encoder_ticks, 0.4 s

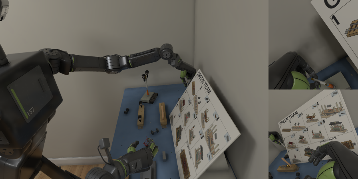R joints 39 46 -67 109 -141 12 -88, 462 -8 130, -5 94 -35, 100 5 0, 30, tips 15 24 124, 24 69 125, 6 69 126, -10 40 66, -21 39 59. L joints 60 38 -37 57 43 -65 12, 668 411 135, 0 1 -100, -99 -15 0, 0, tips 15 -35 124, 17 -53 125, 6 -44 69, -10 -41 61, -21 -40 55. Torso joints 461. Base. Camera 571 -480 635, -20 85 -49, 98 14 -14
2490,2575,1286,3286,441,2181,1050,30,15,24,124,24,69,125,6,69,126,-10,40,66,-21,39,59,2728,2485,1630,2694,2543,1304,2185,0,15,-35,124,17,-53,125,6,-44,69,-10,-41,61,-21,-40,55,461,0,0,2048

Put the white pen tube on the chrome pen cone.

2490,2575,1286,3286,441,2180,1049,30,15,24,124,24,69,125,6,69,126,-10,40,65,-21,39,59,2718,2483,1631,2688,2540,1317,2185,0,15,-37,123,17,-49,124,6,-44,68,-10,-41,61,-21,-40,55,461,0,0,2048
